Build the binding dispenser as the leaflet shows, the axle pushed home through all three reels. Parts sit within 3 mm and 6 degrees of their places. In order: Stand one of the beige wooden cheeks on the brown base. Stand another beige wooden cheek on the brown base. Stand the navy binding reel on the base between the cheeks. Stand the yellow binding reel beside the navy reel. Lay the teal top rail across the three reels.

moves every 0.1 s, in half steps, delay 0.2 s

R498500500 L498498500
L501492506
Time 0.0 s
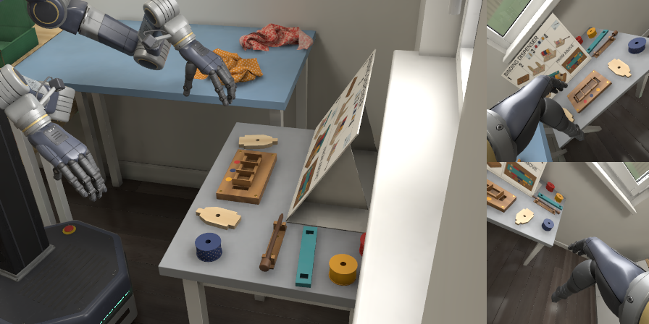C535 R408673485500600500589500455096t515488623i521606624m504606625r487607622l472604602e375663556 L469669565500600500411500545096t515512623i521394624m504394625r487393622l472396602e425666634

L505482515
L511466528
L518450543
L523444549
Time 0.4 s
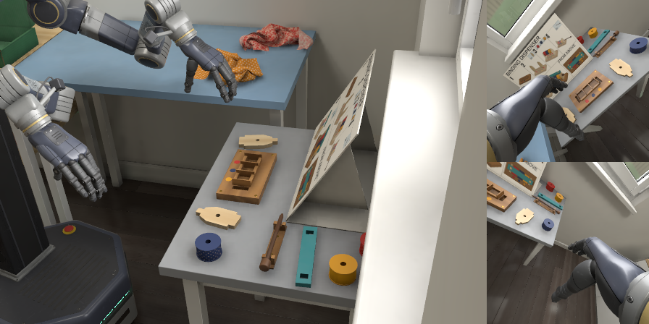C535 R408673485500600500589500455096t515488623i521606624m504606625r487607622l472604602e375663556 L470667567500600500411500545096t515512623i521394624m504394625r487393622l472396602e425665635

L523444549
R498498498 L518452539
L511466528
L505480515
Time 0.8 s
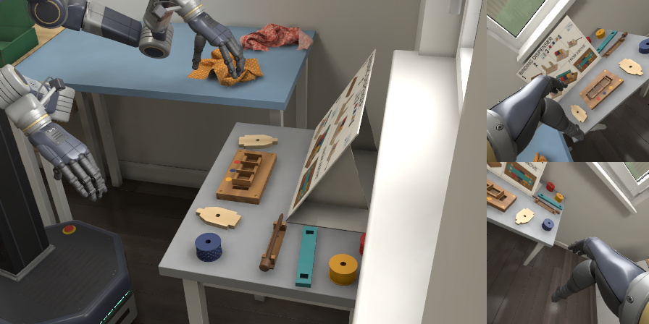C535 R408673485500600500589500455096t515488623i521606624m504606625r487607622l472604602e375663556 L476654578500600500411500545096t515512623i521394624m504394625r487393622l472396602e428659639

hold
hold
hold
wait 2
L496498499
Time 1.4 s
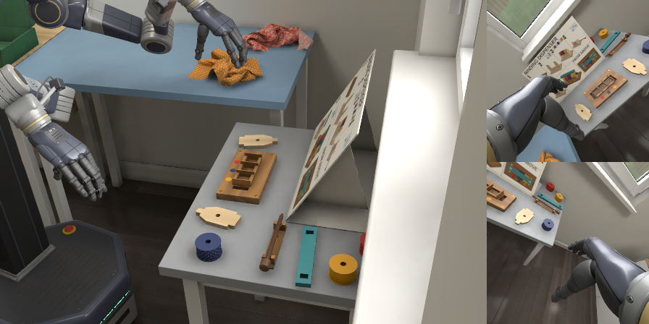C535 R408673485500600500589500455096t515488623i521606624m504606625r487607622l472604602e375663556 L477651581500600500411500545096t515512623i521394624m504394625r487393622l472396602e429656640

hold
L496498499
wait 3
B505498499
B514496498
B524493498
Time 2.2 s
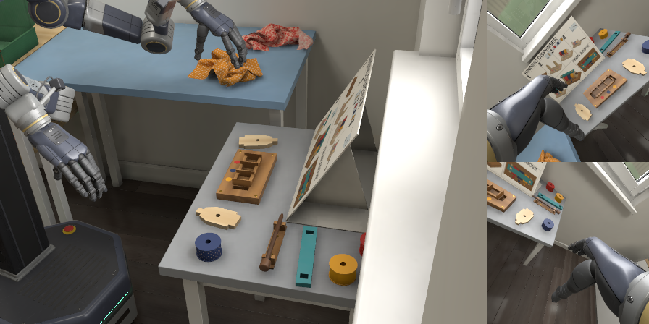C535 R408673485500600500589500455096t515488623i521606624m504606625r487607622l472604602e375663556 L477651581500600500411500545096t515512623i521394624m504394625r487393622l472396602e429656640

B532490497
B539488496
B545486495
B550484494
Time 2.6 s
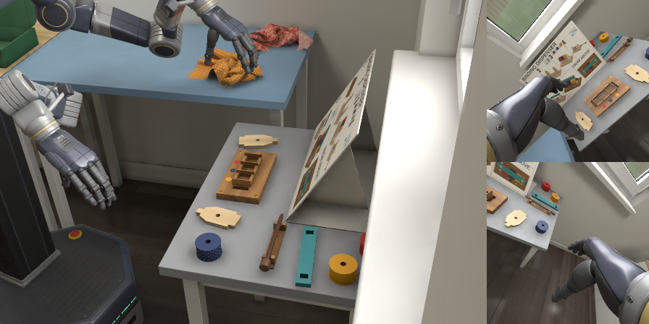C535 R416673476500600500589500454096t515488623i521606624m504606625r487607622l472604602e382663549 L486651571500600500411500546096t515512623i521394624m504394625r487393622l472396602e436656632

B553483494
B555483494
B555483494
B554483494
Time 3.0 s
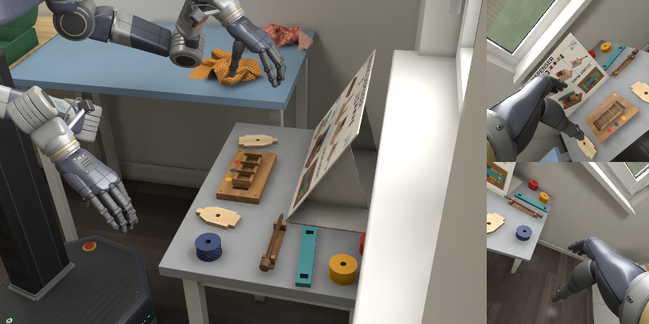C535 R431673457500600500588500453096t515488623i521606624m504606625r487607622l472604602e397663532 L502651552500600500412500547096t515512623i521394624m504394625r487393622l472396602e453656615

B551484495
B546486495
B540488495
B534489496
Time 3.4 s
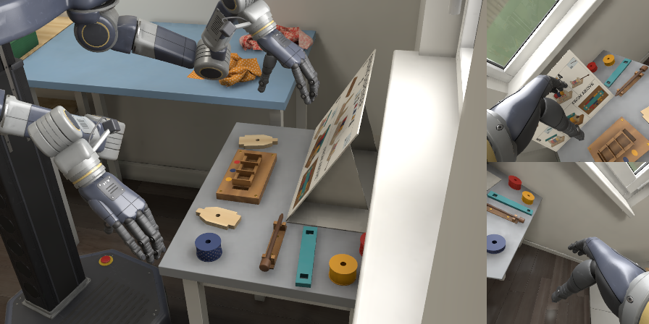C535 R446673438500600500587500451096t515488623i521606624m504606625r487607622l472604602e414663513 L519651532500600500413500549096t515512623i521394624m504394625r487393622l472396602e472656595

B526492497
B517495498
B508498499
hold
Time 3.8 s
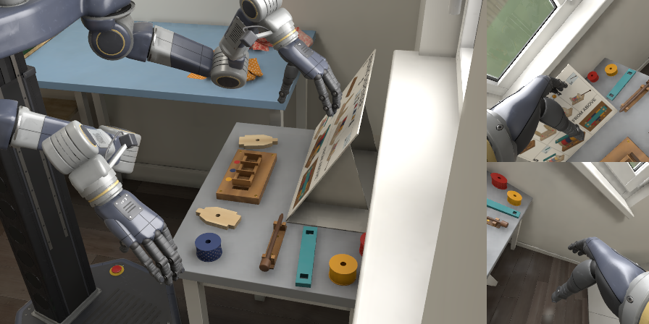C535 R455673427500600500587501450096t515488623i521606624m504606625r487607622l472604602e425663501 L529651519500600500413499550096t515512623i521394624m504394625r487393622l472396602e483656582

hold
hold
hold
hold
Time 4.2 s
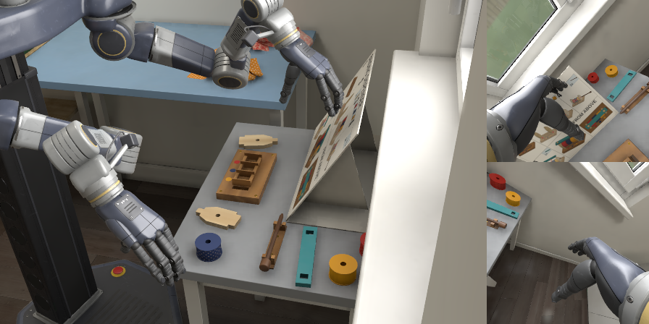C535 R455672427500600500587500450096t515488623i521606624m504606625r487607622l472604602e426663500 L529651519500600500413500550096t515512623i521394624m504394625r487393622l472396602e485656580

hold
hold
hold
Rm500497500
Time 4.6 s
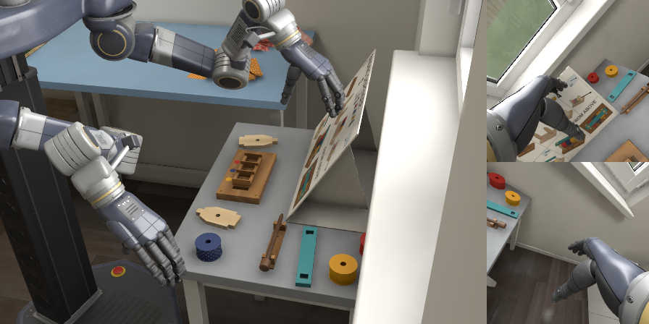C535 R456673426500600500587500450096t515488623i521606624m504606625r487607622l472604602e426663499 L530651519500600500413500550096t515512623i521394624m504394625r487393622l472396602e485656580

Ri498500500m500480498r500487501l500497502
Ri496500500m501453483r500460494l502476507
Ri495500500m502444459r502439468l506444494
Rm502461454r503450451l507439465
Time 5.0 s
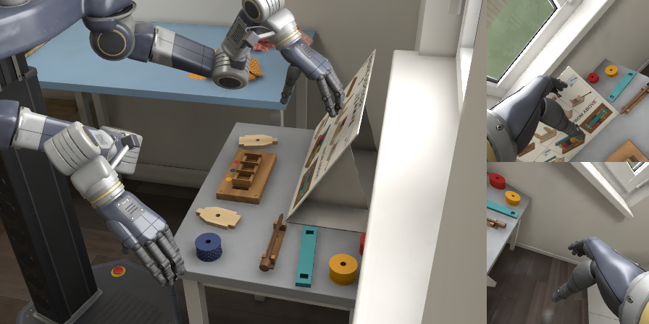C535 R455673426500600500587500450096t515488623i520606624m504593624r487598622l472602604e426663499 L530651519500600500413500550096t515512623i521394624m504394625r487393622l472396602e485656580

Ri498500500m501485468r502476453l504463454
Rm501497487r501496474l501491465
Rm500500496r500500491l500500488
Rr500500498l501500498
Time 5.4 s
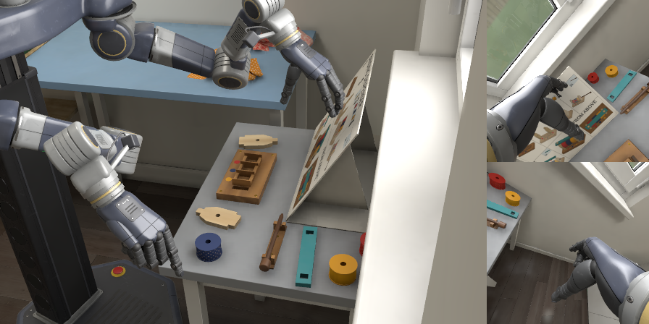C535 R455673426500600500587500450071t515488623i516605624m506544577r490540571l478538569e426663499 L530651519500600500413500550096t515512623i521394624m504394625r487393622l472396602e485656580

R500498498m500500499l501500498
R504492499498498499500
R514484497491492496500e496510493
R524476496486488493500e492520485
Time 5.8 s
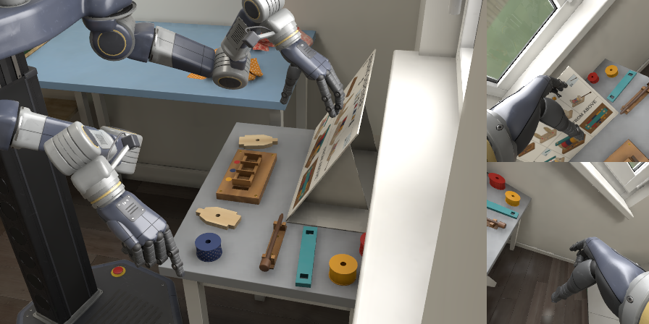C535 R456672426500600500587500450072t515488623i515605624m506544574r490540567l479538561e427663499 L530651519500600500413500550096t515512623i521394624m504394625r487393622l472396602e485656580

R531468499481484490500l500501499e491522482
R538462505477478489500e490526478
R548458513475474490500e487530474
R555460524473468490500e485532471
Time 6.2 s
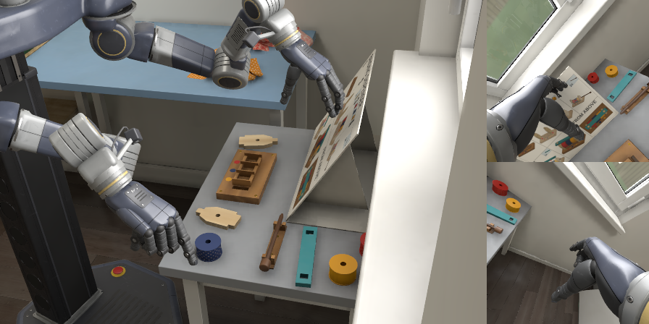C535 R462666426506599488591490461072t515488623i515606624m506544574r490540566l479539560e425666497 L530651519500600500413500550096t515512623i521394624m504394625r487393622l472396602e485656580

R557462538471464491500e482534467
R558470554471458491500e477538466
R560482570472454495500e473538464
R556496585475450498500e470538462
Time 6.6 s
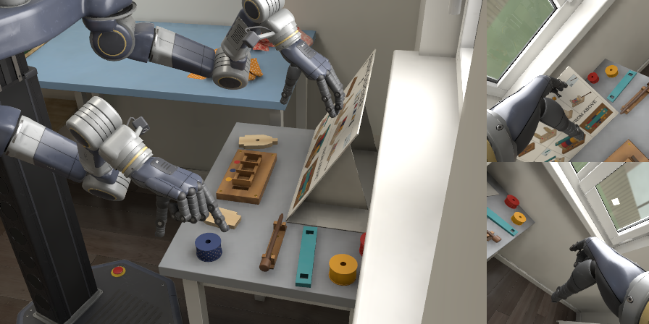C535 R475658432518594470597478488072t515488623i515606624m506544574r490540566l479539560e422673491 L530651519500600500413500550096t515512623i521394624m504394625r487393622l472396602e485656580

R549514599477448499500e467536465
R538532612480446503500e463536466
R525550619485444508500e463534466
R512564623490444511500e464530470
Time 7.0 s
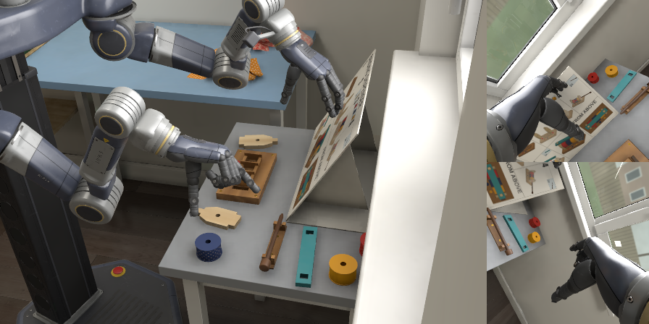C535 R488658451531587462593479530072t515488623i515606624m506544574r490540566l479539560e416681483 L530651519500600500413500550096t515512623i521394624m504394625r487393622l472396602e485656580

R497572622493446514500e462528472
R482578618498450515500e463524474
R469580610500454516500e464522478
R461578600502458518500e467518481
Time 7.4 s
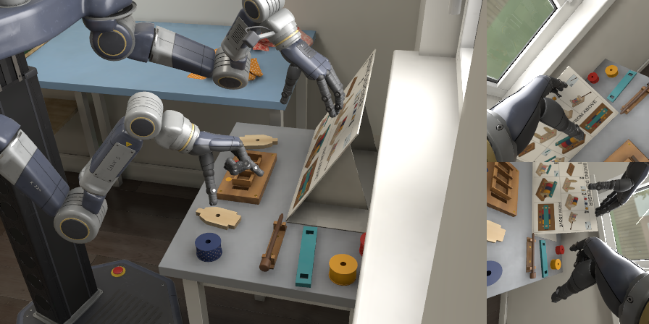C535 R490673479537587469575491566072t515488623i515606624m506544574r490540566l479539560e408688476 L530651519500600500413500550096t515512623i521394624m504394625r487393622l472396602e485656580

R455570587504464517500e471516484
R456560573504470516500e474514488
R459548559505476513500e479510491
R465536544505482511500e484506494
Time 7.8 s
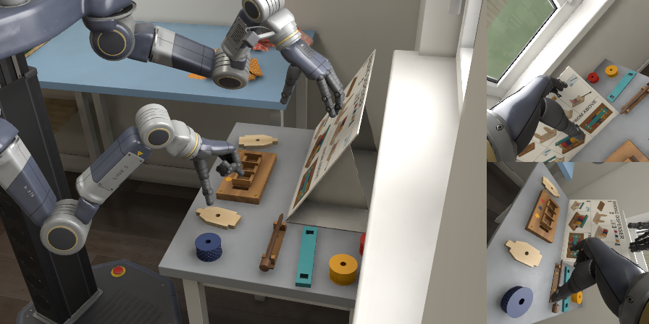C535 R482690500533592481552499585072t515488623i515606624m506544574r490540566l479539560e400692472 L530651519500600500413500550096t515512623i521394624m504394625r487393622l472396602e485656580

R474524529504488507500e491504496
R485512514503494503500
hold
hold
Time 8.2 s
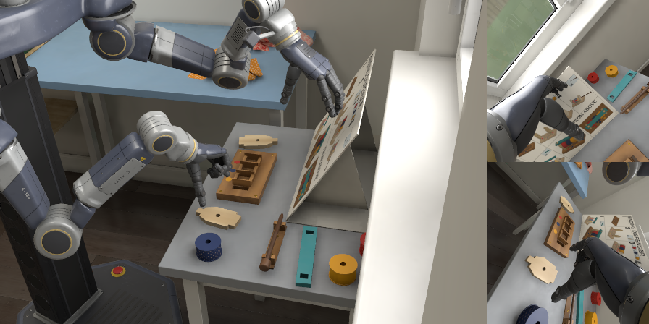C535 R475697509528595487542500591072t515488623i515606624m506544574r490540566l479539560e396694471 L530651519500600500413500550096t515512623i521394624m504394625r487393622l472396602e485656580

hold
R498498500
R498504500t500505501i500496501
R498518499
R496532499t500505501i500495501
R496536499500498500500t500507501i500492501
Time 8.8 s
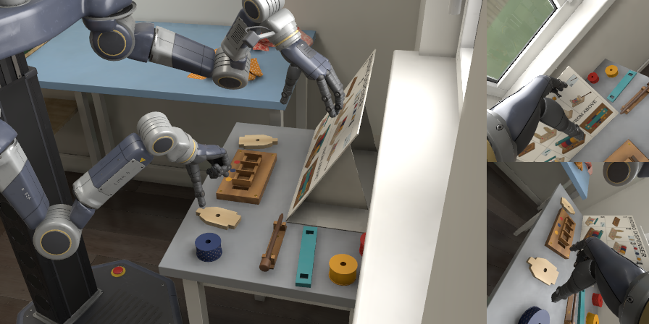C535 R475698510528595488542500591070t515489623i515604624m506544574r490540566l479539560e396694471 L530651519500600500413500550096t515512623i521394624m504394625r487393622l472396602e485656580

R496536499t500506500
R498532499t500505500i500495500
R498530499t500504500i500496500
R496526501t500505500i500496500
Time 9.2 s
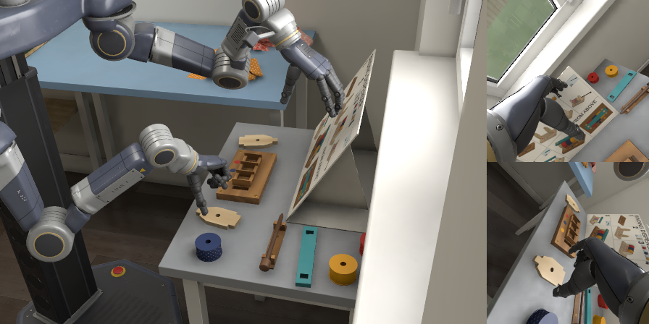C535 R475706509528595488541500591057t515497625i516595626m506544574r490540566l479539560e391696471 L530651519500600500413500550096t515512623i521394624m504394625r487393622l472396602e485656580

R496524501t500505500i500495500
R496522499t500504500
R498520499t499504500i499496500
R498518499t499504500i499496500
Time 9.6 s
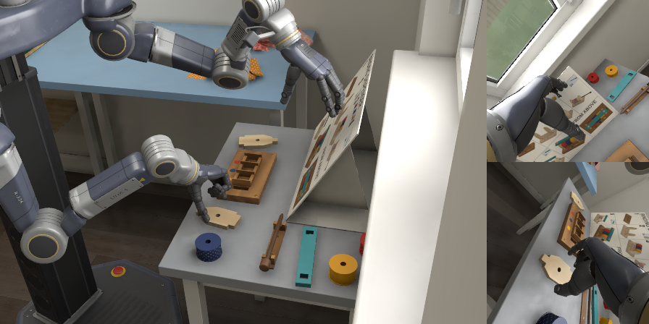C535 R475712510528595488541500591049t515503624i516590626m506544574r490540566l479539560e388698472 L530651519500600500413500550096t515512623i521394624m504394625r487393622l472396602e485656580

R498516499t500504500i500496500
R496512499t500504500i500496500
R496508499t500504500i500496500
R498506500i500496500
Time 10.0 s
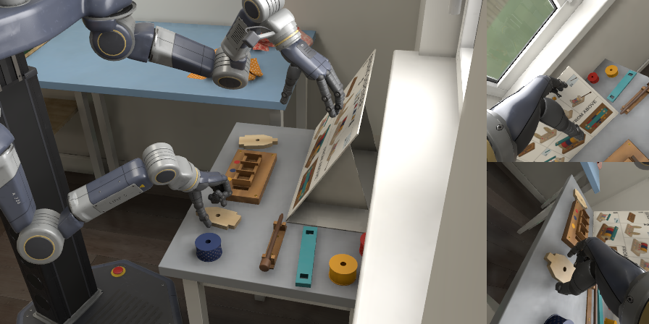C535 R475716509528595488541500591042t515507624i515585626m506544574r490540566l479539560e385698472 L530651519500600500413500550096t515512623i521394624m504394625r487393622l472396602e485656580

R498504500t500504500i500495500
Ri500495500
Rt501504500i500495500
Rr500500499
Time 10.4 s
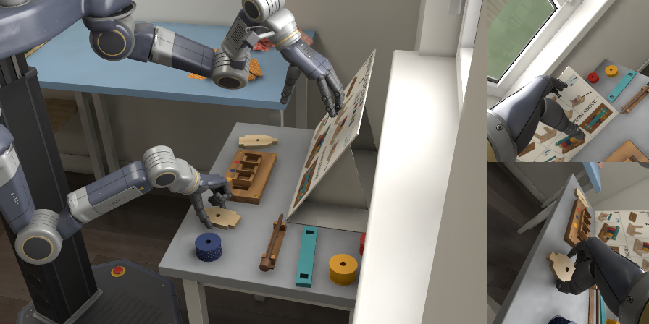C535 R474718510528595488541500591036t514511624i515580626m506544574r490540566l479539560e385699472 L529651519500600500413500550096t515512623i521394624m504394625r487393622l472396602e485656580

Rt501511499i501489499m500500497r500500497l500500498
Rt502518498i502482497l501500497
Rt502519498i503482497m500500497r500500497
Rt502521497i503480496m500500497r500500497l501501497
Rm500500497r500500497
Rm500500497r500500497l500500498
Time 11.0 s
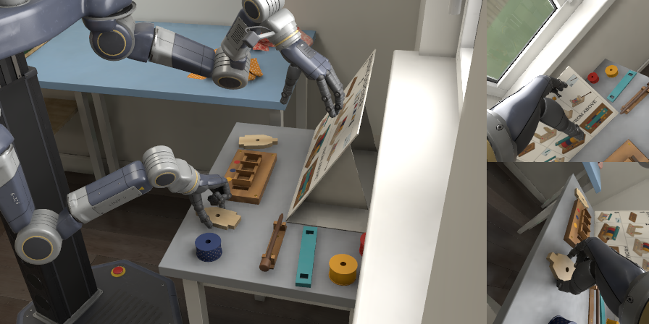C535 R474718510528595488541500591033t514513624i515578625m506544571r490540563l479539557e385699472 L530651519500600500413500550096t515512623i521394624m504394625r487393622l472396602e485656580

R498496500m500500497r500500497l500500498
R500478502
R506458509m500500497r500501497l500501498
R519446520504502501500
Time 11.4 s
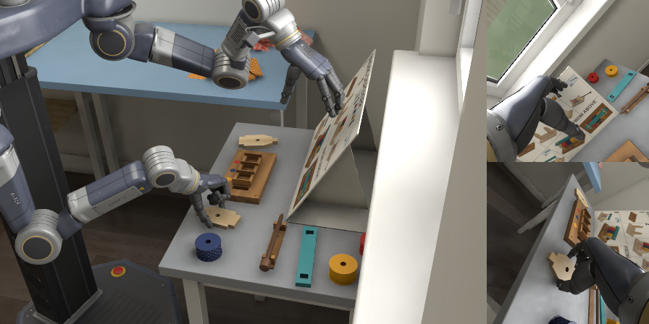C535 R474718510528595488541500591033t515513624i516578625m506544567r490540560l479540554e385699472 L530651519500600500413500550096t515512623i521394624m504394625r487393622l472396602e485656580

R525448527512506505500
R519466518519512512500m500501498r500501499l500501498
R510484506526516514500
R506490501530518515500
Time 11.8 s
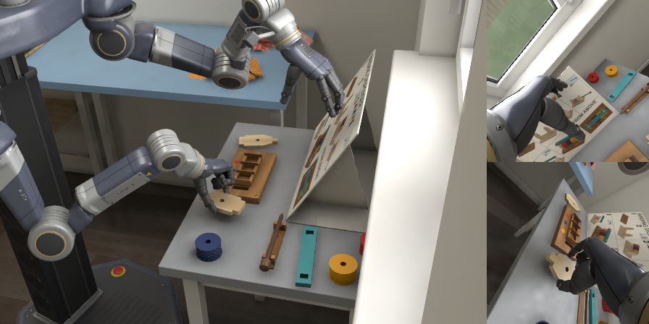C535 R478708513526596491543497590033t515513624i516578625m506544565r490541557l478541552e393696472 L530651519500600500413500550096t515512623i521394624m504394625r487393622l472396602e485656580

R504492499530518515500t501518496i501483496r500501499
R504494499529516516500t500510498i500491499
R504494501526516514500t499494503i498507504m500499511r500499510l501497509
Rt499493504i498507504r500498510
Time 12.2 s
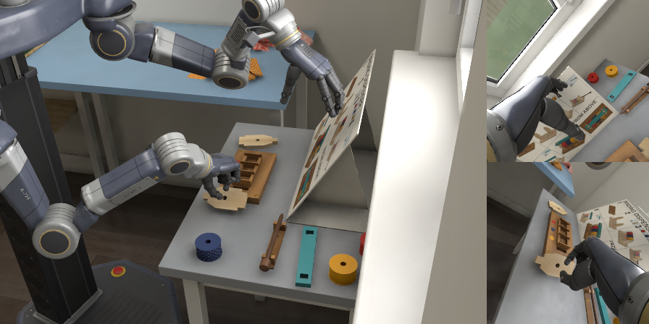C535 R480705515514599509555484582004t516533621i517559622m506545563r490542556l478542551e395695472 L529651519500600500413500550096t515512623i521394624m504394625r487393622l472396602e485656580

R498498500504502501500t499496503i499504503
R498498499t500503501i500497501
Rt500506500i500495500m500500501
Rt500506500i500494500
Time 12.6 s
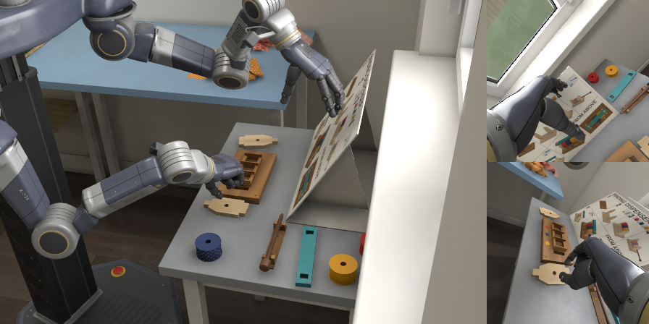C535 R480704516509598520562479576009t515529624i516563625m506543573r490540566l479539559e395695472 L530651519500600500413500550096t515512623i521394624m504394625r487393622l472396602e485656580

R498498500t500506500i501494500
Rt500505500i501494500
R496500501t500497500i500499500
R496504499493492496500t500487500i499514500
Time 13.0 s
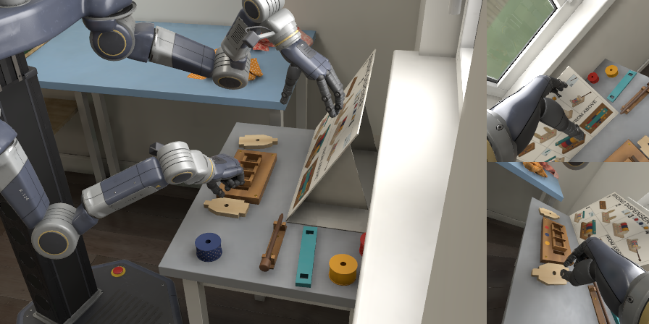C535 R481704516509598520562479576000t515536625i516556626m506543574r490540566l479539560e395695472 L530651519500600500413500550096t515512623i521394624m504394625r487393622l472396602e485656580

R493510496483482490500t500479500i499523500
R490518494478478485500t500475500i499528500
R490524494477476483500t500474499i500527499
R490528494475474483500i500518499
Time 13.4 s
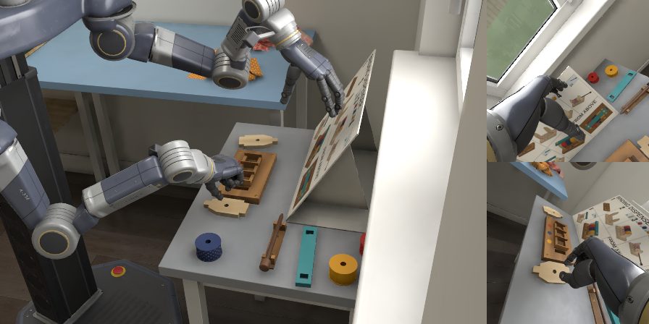C535 R480706515511598515556481581013t515527625i516566626m506543574r490540566l479539560e395695472 L530651519500600500413500550096t515512623i521394624m504394625r487393622l472396602e485656580

R490528492475474483500
R492526494475476483500t500496500
R497520495478478485500
R497516495485484491500
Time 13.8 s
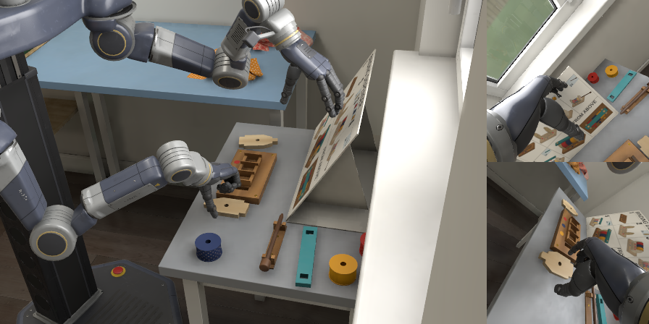C535 R479711514521598502540490591050t515502624i515592625m506543574r490540566l479539560e393695471 L530651519500600500413500550096t515512623i521394624m504394625r487393622l472396602e485656580

R496512493
R495506487
R493506479
R490504467
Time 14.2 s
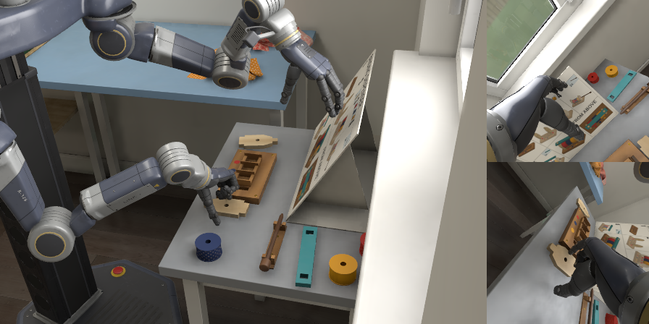C535 R479715512530595493526499597054t515500624i515594625m506543574r490540566l479539560e392696471 L529651519500600500413500550096t515512623i521394624m504394625r487393622l472396602e485656580

R486504460i501496501
R487504462i501495501
R489502466i501494501
R492492477
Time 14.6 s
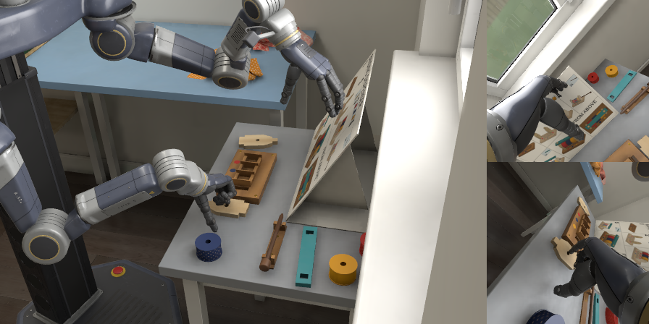C535 R477715506530595493526499597055t515500624i514597625m506543574r490540566l479539560e390697470 L530651519500600500413500550096t515512623i521394624m504394625r487393622l472396602e485656580

R496486491
R498476509
R499470521i500501500
R501472529i500502500
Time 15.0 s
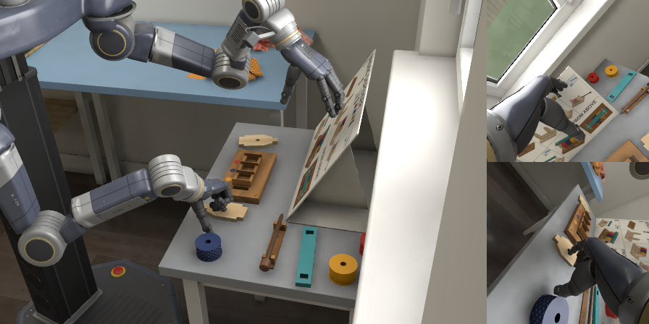C535 R476714501530595493526499597053t515500624i515591625m506543574r490540566l479539560e389697469 L530651519500600500413500550096t515512623i521394624m504394625r487393622l472396602e485656580

R501476531
R500482527
R499488521
R497494513
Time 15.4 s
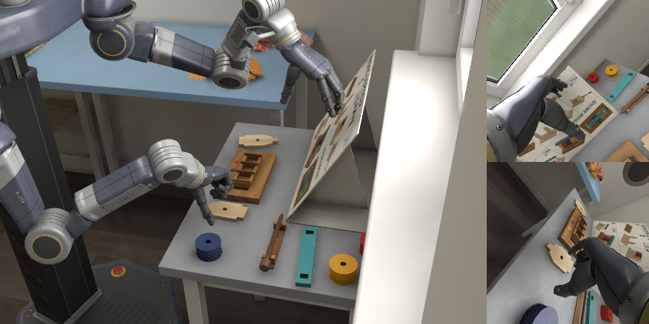C535 R476709507530595492526500597053t515500624i515593626m506543574r490540566l479539560e393696469 L530651519500600500413500550096t515512623i521394624m504394625r487393622l472396602e485656580

R498496507
R499496502
hold
hold
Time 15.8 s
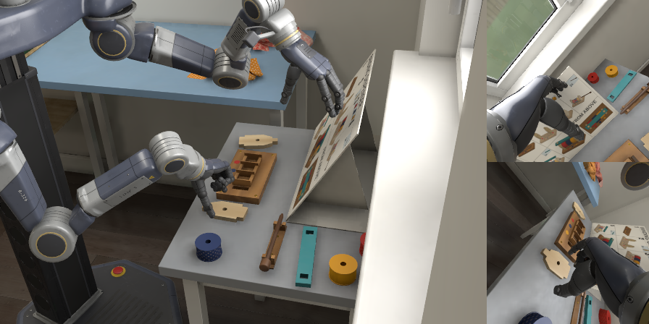C535 R477707510530595492526500597053t515500624i515593626m506543574r490540566l479539560e394695470 L530651519500600500413500550096t515512623i521394624m504394625r487393622l472396602e485656580

hold
hold
hold
R496498499
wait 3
R500508502498502499500
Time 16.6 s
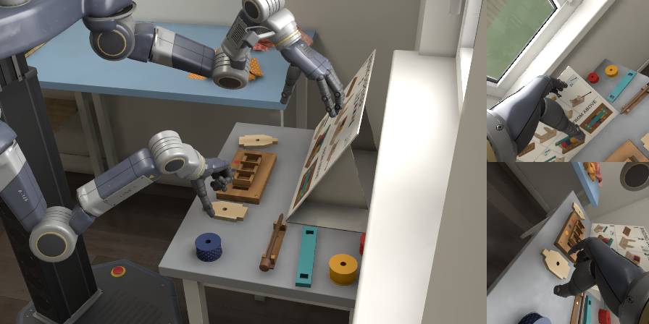C535 R476707510530595492526500597053t515500624i515593626m506543574r490540566l479539560e394695470 L530651519500600500413500550096t515512623i521394624m504394625r487393622l472396602e485656580

R505518505498506499500
R506528509
R506530509
R505526505
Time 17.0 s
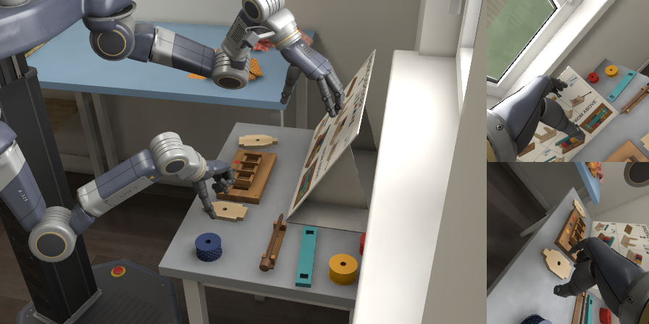C535 R478710511530595491529500596053t515500624i515593626m506543574r490540566l479539560e393695470 L530651519500600500413500550096t515512623i521394624m504394625r487393622l472396602e485656580

R502522500
R500514498
R500508498
R497504495
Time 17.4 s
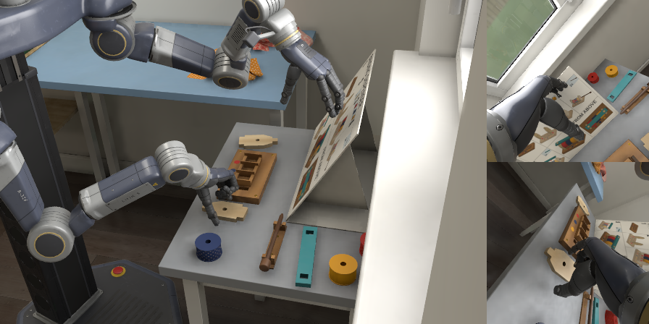C535 R479716512530595491529501596053t515500624i515593626m506543574r490540566l479539560e392696471 L530651519500600500413500550096t515512623i521394624m504394625r487393622l472396602e485656580

R495500489
R494498483
R493500481
R494500483
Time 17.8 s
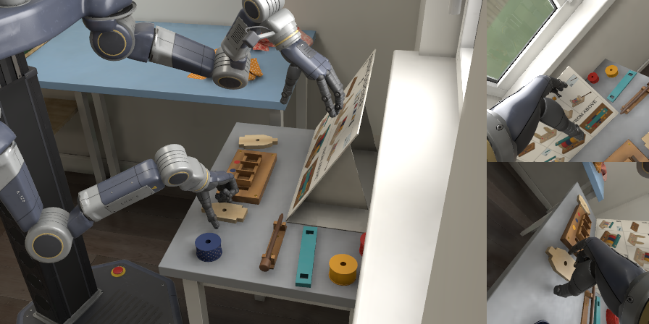C535 R478716510530595491529500596054t515500624i515593625m506543574r490540566l479539560e391696471 L530651519500600500413500550096t515512623i521394624m504394625r487393622l472396602e485656580

R495498489
R497498495
hold
hold
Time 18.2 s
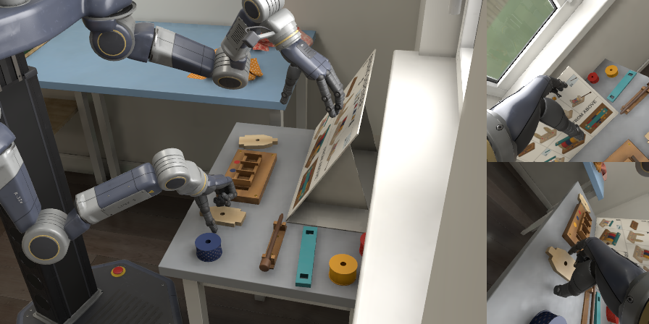C535 R478716507530595491529500596054t515500624i515593625m506543574r490540566l479539560e390697470 L530651519500600500413500550096t515512623i521394624m504394625r487393622l472396602e485656580

R494502510t500505500i500495500
R492506518502498500500
R494506516t500505500i500496500
R496506509t500505500i500495500
Rt500505500
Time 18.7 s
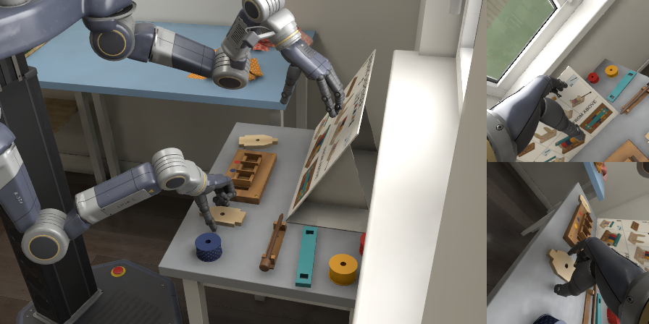C535 R477717509530595491528500596048t515503624i515589625m506543574r490540566l479539560e389697471 L530651519500600500413500550096t515512623i521394624m504394625r487393622l472396602e485656580

R498502500t500505500i500495500
Rt500505500i500495500
Rt501505500i500495500
Ri500495500
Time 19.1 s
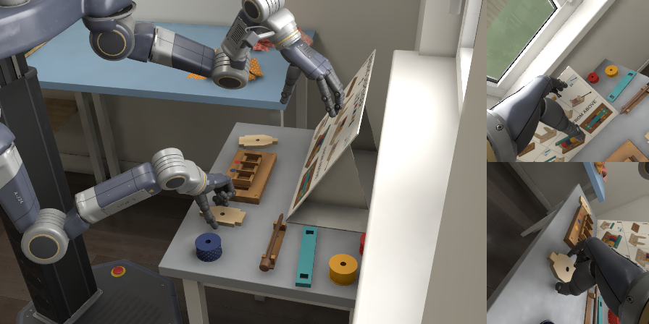C535 R477718510530595492528500596042t515507624i515585625m506543574r490540566l479539560e389697471 L529651519500600500413500550096t515512623i521394624m504394625r487393622l472396602e485656580

Rt501505500i500495500
Ri500495500
Rt501504500i501495500
Ri501496500
